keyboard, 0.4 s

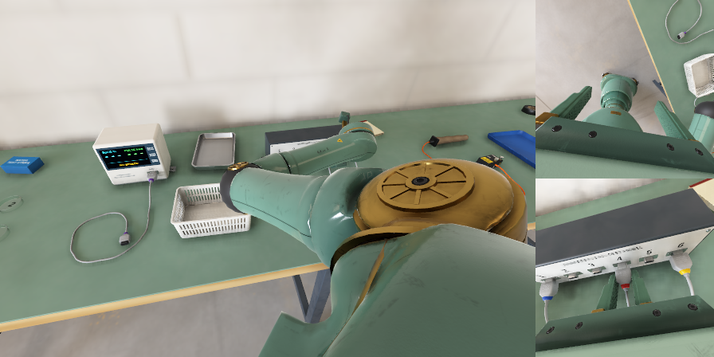R 175 459 629, -15 70 70, 98 0 20, 24. L -274 161 68, 0 100 0, 51 0 86, 110. Camera 493, 0 66 75, 100 0 0

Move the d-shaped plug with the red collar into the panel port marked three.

R> a22 s15 x24
